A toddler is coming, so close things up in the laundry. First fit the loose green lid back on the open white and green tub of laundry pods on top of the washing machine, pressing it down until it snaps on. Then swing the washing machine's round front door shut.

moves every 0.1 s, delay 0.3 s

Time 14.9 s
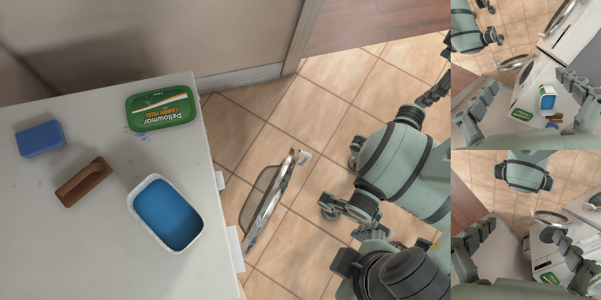C574 R609666334500600500445500416116e659620401 L545643243500600500445500416116e610604292

hold
L497502503499502500500
L493505508498505500500
L488509514497509500500
L484511518496512501500
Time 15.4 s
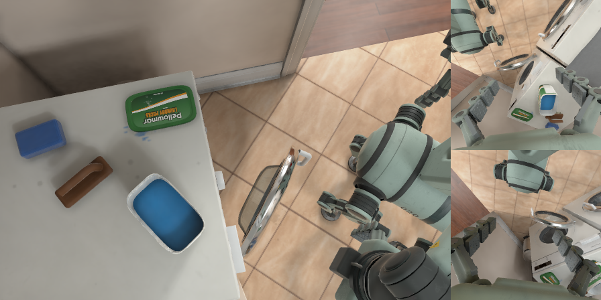C574 R609666334500600500445500416116e659620401 L544643243500600499444499417116e610605293

L481513521496514501500e499505512
L479514523495516501500e499506512
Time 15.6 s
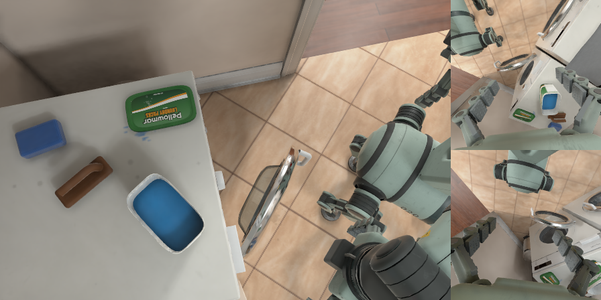C574 R609666334500600500445500416116e659620401 L542645246500600497439498421116e609606295

L478515524495516501500e498507513
L478515525495516502500e498508513
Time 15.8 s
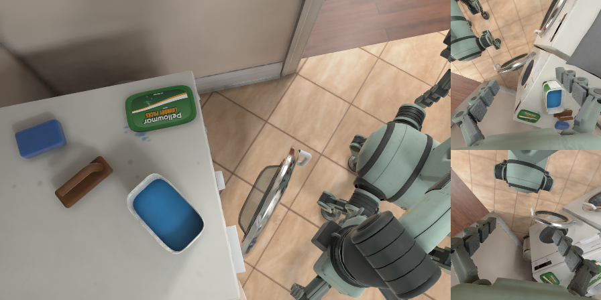C574 R609666334500600500445500416116e659620401 L538648250499600494431495428116e609607298

L478515524495516502500e498508513
L478515524495517501500e497508512
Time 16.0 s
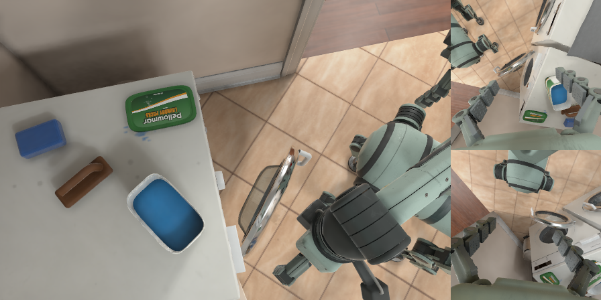C574 R609666334500600500445500416116e659620401 L533651256497599490422492438116e609609300

L478515524495517501500e496508511
L478516524495516501500e496508511
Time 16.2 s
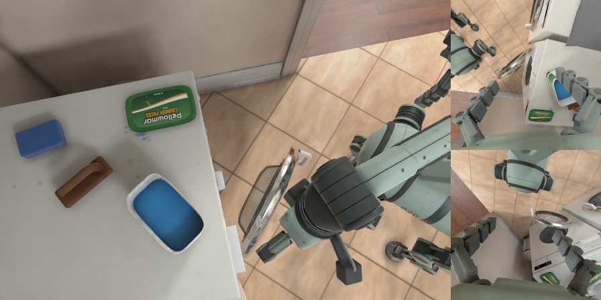C574 R609666334500600500445500416116e659620401 L528654261494599487415488448116e608610303

L478515524495516502500e496509511
L478515524495516502500e496509510
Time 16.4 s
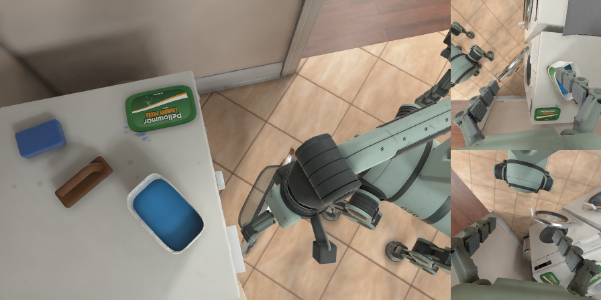C574 R609666334500600500445500416116e659620401 L523658267492598484409486460116e607612306

L478515525495516501500e497505505
L478515524495516501500e497501500
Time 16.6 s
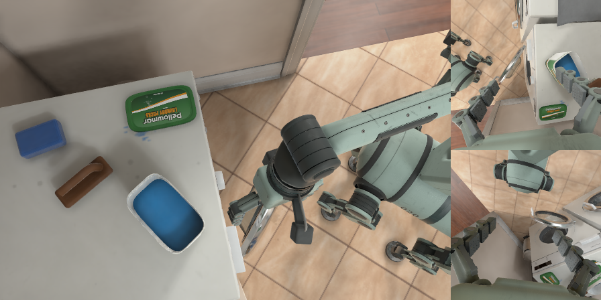C574 R609666334500600500445500416116e659620401 L517662273488597480405483475116e606614308

L478515524495516502500e496503502
L478515524495516502500e495506503
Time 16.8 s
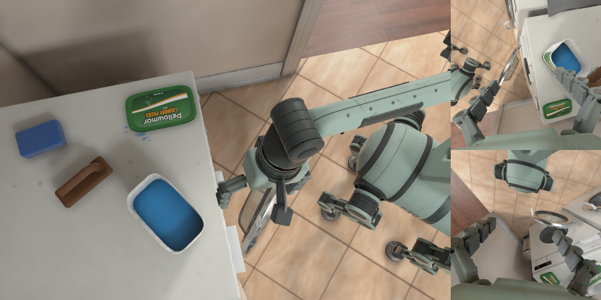C574 R609666334500600500445500416116e659620401 L514665278486597478403483485116e605616310

L478515525495517502500e493506503
L478515524495516501500e492505502
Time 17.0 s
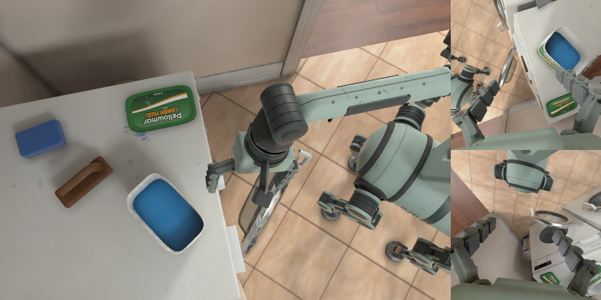C574 R609666334500600500445500416116e659620401 L508669284481595476402481501116e604616310

L478515524495516501500e491505501
L478515524495516502500e491506501
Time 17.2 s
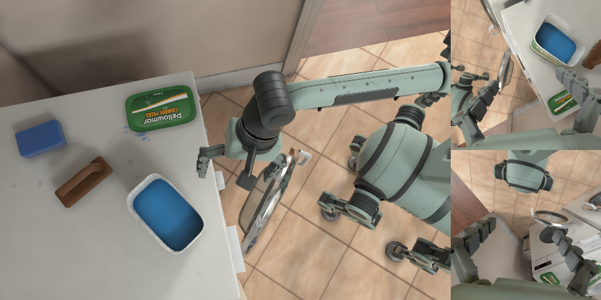C574 R609666334500600500445500416116e659620401 L504671288478594475403481511116e602618310

L478515524495516502500e490508501
L478515525496517501500
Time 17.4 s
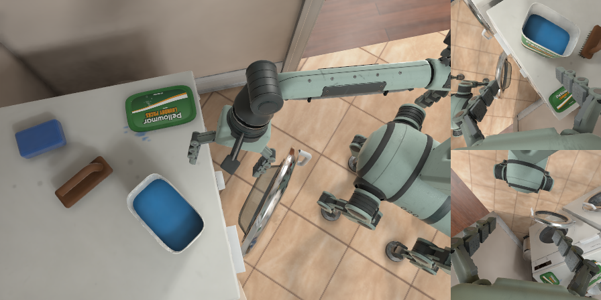C574 R609666334500600500445500416116e659620401 L499675294475593474405481524116e600619311

L478515525496517501500
L477515524495516502500
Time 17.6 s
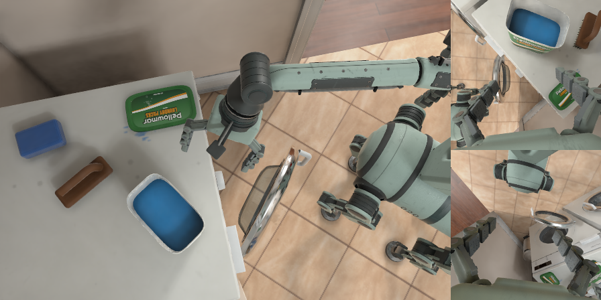C574 R609666334500600500445500416116e659620401 L494678299471592473409481536116e597621311

L478515524495516502500
L478515524495516501500
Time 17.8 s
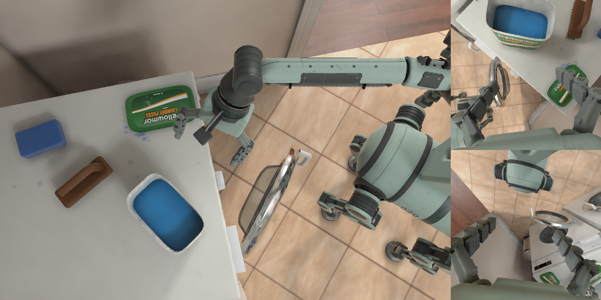C574 R609666334500600500445500416116e659620401 L488682306466591475416483551116e594624312

L478515524495516501500
L478516525495517502500e488518507
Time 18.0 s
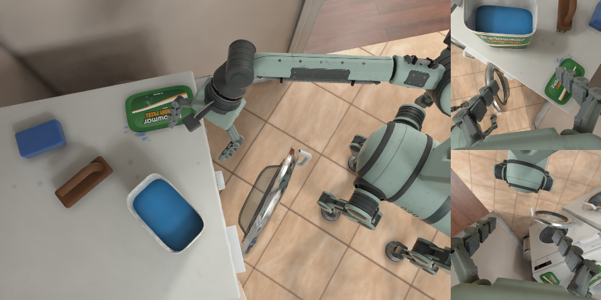C574 R609666334500600500445500416116e659620401 L484685312462589475423484562116e592627313

L478516526495517502500e488520507
L479516525495516502500e487522507
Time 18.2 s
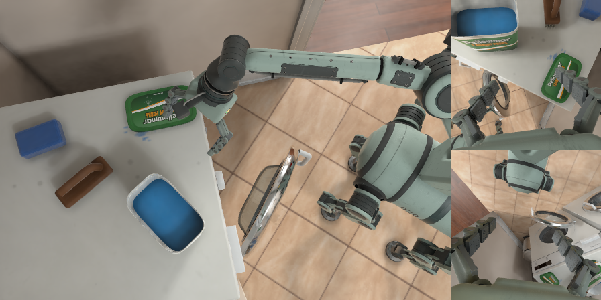C574 R609666334500600500445500416116e659620401 L479689317459588476431487571116e588631314

L479517524496516501500e487525506
L479517525496517501500e487528507
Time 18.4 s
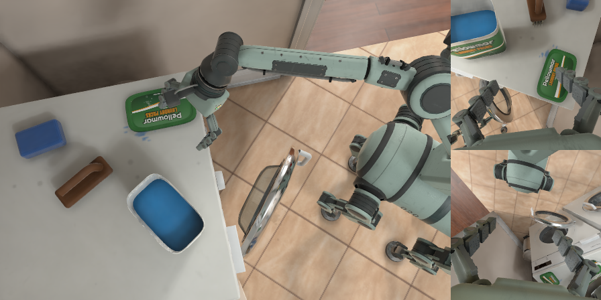C574 R609666334500600500445500416116e659620401 L475691321456587478439489578116e585636316

L480518525495517502500e487529506
L482520525495516502500e488527503
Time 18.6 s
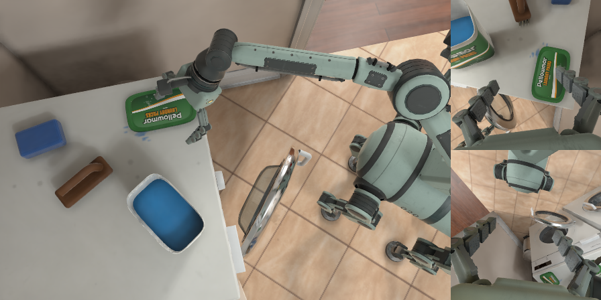C574 R609666334500600500445500416116e659620401 L471695327453586480448491585116e582642317

L484520522496515502500e488525502
L486519519496514501500e490523499
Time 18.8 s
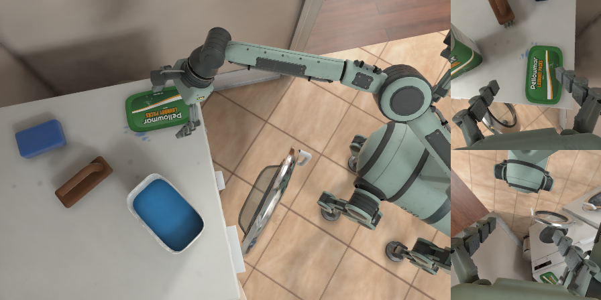C574 R609666334500600500445500416116e659620401 L466699332450585483460495592116e579648318

L488519513497510501500e489520496
L489517505e489517494
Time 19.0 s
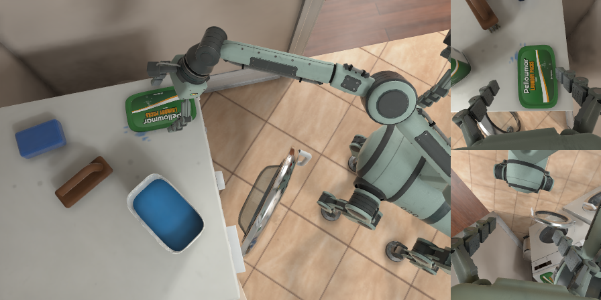C574 R609666334500600500445500416116e659620401 L462705338447584487473498596116e576654318

L492512500
L496505500
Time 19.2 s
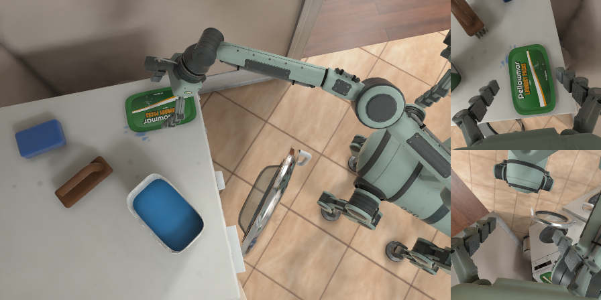C574 R609666334500600500445500416116e659620401 L460709341446583488479501598116e573659317

hold
hold
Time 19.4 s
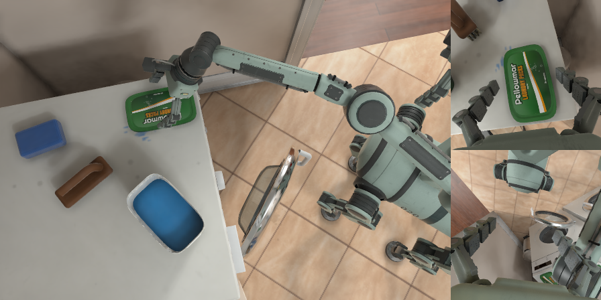C574 R609666334500600500445500416116e659620401 L458711341446583488479500598116e571662316

L500501500
L500507500
